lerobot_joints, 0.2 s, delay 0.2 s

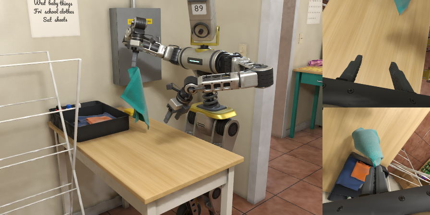R joints 114 35 -80 103 103 -103 -66, 424 -121 403, 22 2 -97, 68 71 17, 2. L joints 88 66 -96 111 110 -58 -47, 418 181 187, 6 -55 -83, -99 -11 0, 60. Torso joints 471. Base. Camera 1256 1225 631, -57 -77 -28, -80 60 -1
{"right_j1.pos": 113.6, "right_j2.pos": 35.5, "right_j3.pos": -80.1, "right_j4.pos": 102.8, "right_j5.pos": 102.7, "right_j6.pos": -102.6, "right_j7.pos": -65.7, "right_grip.pos": 2, "left_j1.pos": 87.8, "left_j2.pos": 65.6, "left_j3.pos": -95.8, "left_j4.pos": 110.8, "left_j5.pos": 110.3, "left_j6.pos": -57.8, "left_j7.pos": -46.8, "left_grip.pos": 55, "t1.pos": 471.2, "forward.pos": 0.0, "left.pos": 0.0, "turn_left.pos": 0.0}

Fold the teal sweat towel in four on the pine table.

{"right_j1.pos": 113.6, "right_j2.pos": 36.1, "right_j3.pos": -80.0, "right_j4.pos": 103.5, "right_j5.pos": 102.5, "right_j6.pos": -102.4, "right_j7.pos": -81.8, "right_grip.pos": 0, "left_j1.pos": 89.5, "left_j2.pos": 62.3, "left_j3.pos": -96.1, "left_j4.pos": 109.8, "left_j5.pos": 115.1, "left_j6.pos": -55.8, "left_j7.pos": -48.4, "left_grip.pos": 55, "t1.pos": 469.7, "forward.pos": -0.1, "left.pos": 0.0, "turn_left.pos": 0.0}
